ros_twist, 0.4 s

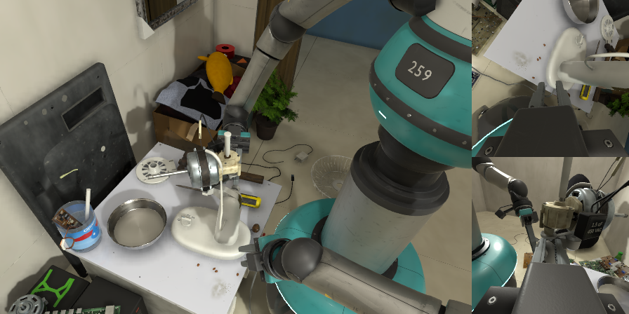R 221 -215 210, 45 89 -6, 89 -45 0, 15. L 238 -75 106, 12 -56 -82, -13 -83 54, 20. Camera 431 223 752, -32 -64 -70, -92 40 6

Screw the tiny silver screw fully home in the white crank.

right_twist: {linear: {x: -0.009, y: 0.003, z: 0.000}, angular: {x: 0.00, y: 0.00, z: -0.95}}
right_gripper: {position: 0.015}
left_twist: {linear: {x: 0.000, y: 0.000, z: 0.000}, angular: {x: 0.00, y: 0.00, z: 0.00}}
left_gripper: {position: 0.020}
